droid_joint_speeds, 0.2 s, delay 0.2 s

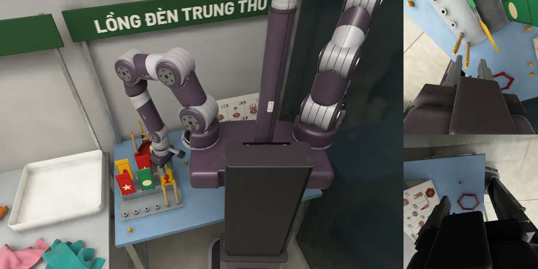R joints 33 16 12 141 1 11 34, 259 -311 384, 0 0 -100, -93 -38 0, 94. L joints 66 25 63 109 0 -17 -6, 134 354 210, 0 -1 -100, 87 -50 0, 36. Torso joints 965. Base. Camera -618 130 1140, 72 6 -69, 4 -100 -5

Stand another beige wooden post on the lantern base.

[-0.04, 0.00, 0.00, 0.00, -0.02, 0.00, 0.06, 0.00, -0.01, 0.02, -0.02, -0.02, 0.00, 0.03, 0.00, 0.62, 0.000, -0.028, -0.033, 0.01]
